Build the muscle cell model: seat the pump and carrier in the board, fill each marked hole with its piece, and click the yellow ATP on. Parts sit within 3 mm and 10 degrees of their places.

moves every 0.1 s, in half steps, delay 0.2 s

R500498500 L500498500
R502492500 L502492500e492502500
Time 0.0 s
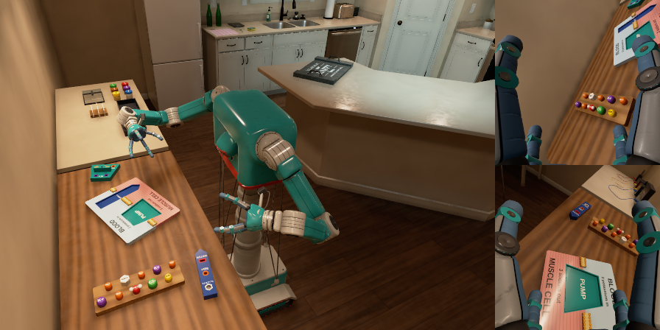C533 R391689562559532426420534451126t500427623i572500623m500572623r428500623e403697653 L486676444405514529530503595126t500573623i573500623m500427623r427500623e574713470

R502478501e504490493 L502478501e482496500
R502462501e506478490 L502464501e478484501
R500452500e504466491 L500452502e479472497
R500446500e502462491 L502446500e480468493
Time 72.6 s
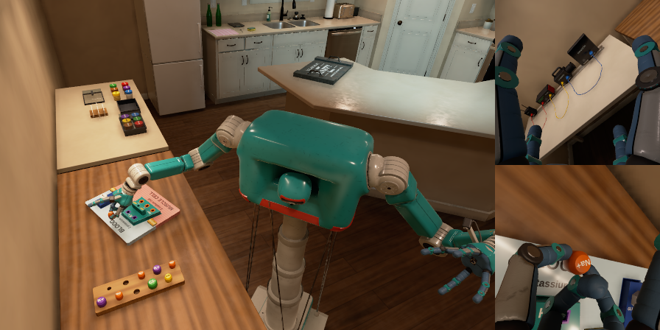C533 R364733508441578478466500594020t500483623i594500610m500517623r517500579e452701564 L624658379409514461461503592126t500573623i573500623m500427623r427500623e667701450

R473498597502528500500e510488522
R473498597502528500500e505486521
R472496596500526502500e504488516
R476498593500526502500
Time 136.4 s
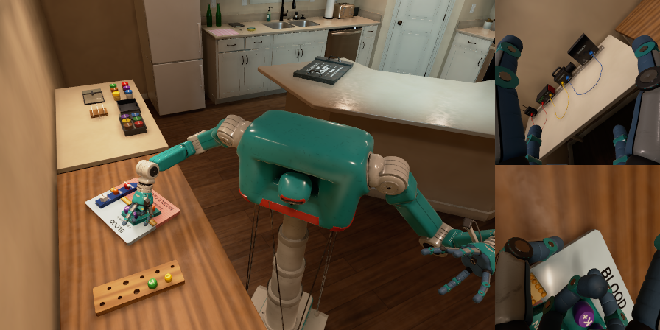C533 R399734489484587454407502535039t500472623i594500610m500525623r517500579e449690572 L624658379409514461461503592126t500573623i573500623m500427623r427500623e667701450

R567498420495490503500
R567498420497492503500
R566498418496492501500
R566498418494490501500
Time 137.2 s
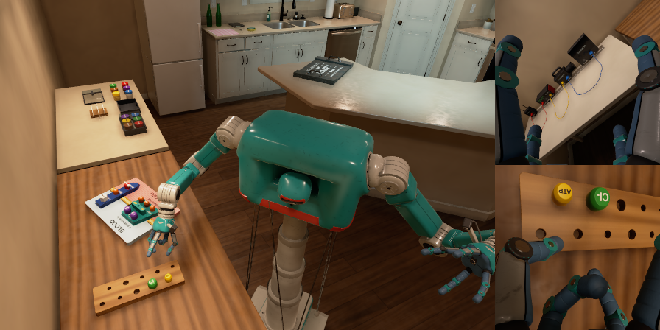C533 R428734452488583446403501523039t500472623i594500610m500525623r517500579e448707548 L624658379409514461461503592126t500573623i573500623m500427623r427500623e667701450

R522498474
hold
hold
hold
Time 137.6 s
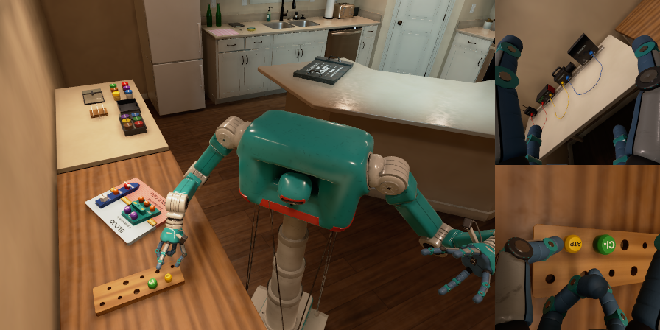C533 R435734444489582444402500519039t500472623i594500610m500525623r517500579e449710542 L624658379409514461461503592126t500573623i573500623m500427623r427500623e667701450

hold
R498506492
R496516484e497500488
R497524480500500502500
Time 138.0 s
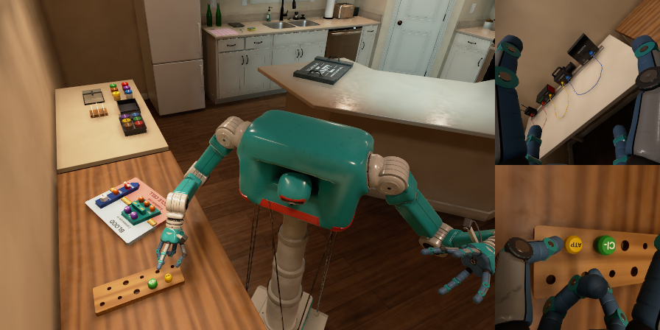C533 R435735443489582444402501519039t500472623i594500610m500525623r517500579e449710542 L624658379409514461461503592126t500573623i573500623m500427623r427500623e667701450

R495530481
R497534486
R498532492
R499526496
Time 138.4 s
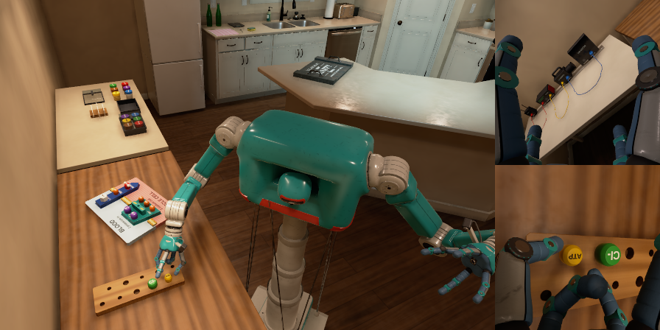C533 R434742439489582444402500519039t500472623i594500610m500525623r517500579e450711539 L624658379409514461461503592126t500573623i573500623m500427623r427500623e667701450

R500520500
hold
R500500500
R500498500
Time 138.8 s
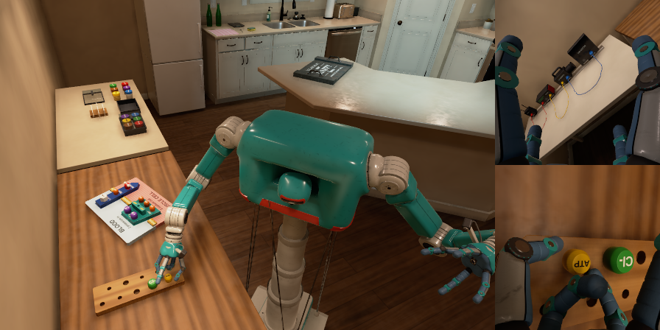C533 R434746439489582444402500519039t500472623i594500610m500525623r517500579e452712539 L624658379409514461461503592126t500573623i573500623m500427623r427500623e667701450

hold
Rt500509500m500492500
Rt500510500
hold
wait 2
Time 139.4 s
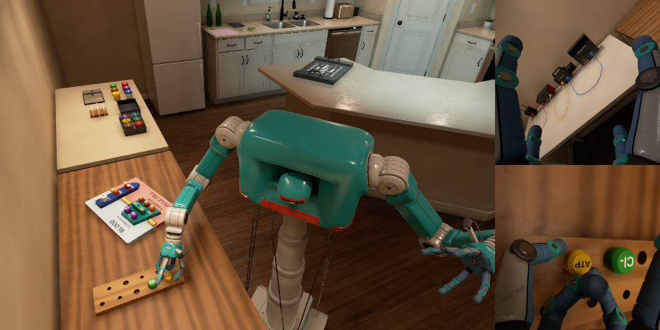C533 R434746438489582444402500519026t500480623i594500610m500519624r517500579e452712539 L624658379409514461461503592126t500573623i573500623m500427623r427500623e667701450

Rt500502499m500497499
Rt500503499m500495499
Rt500504499m500494498
Rt500504499m500493498
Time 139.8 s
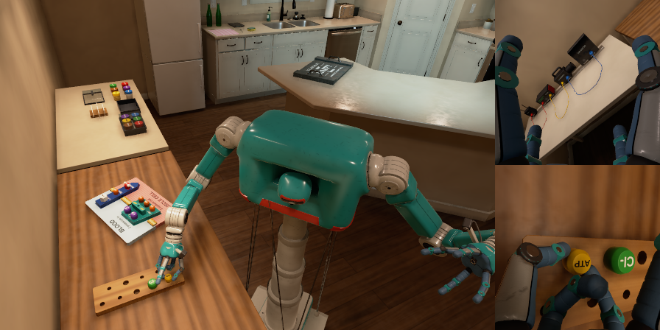C533 R434746439489582444402500519023t500481623i594500610m500518624r517500579e452712539 L624658379409514461461503592126t500573623i573500623m500427623r427500623e667701450

Rt500504498m500492497
Rm500492496
hold
hold
R500472500
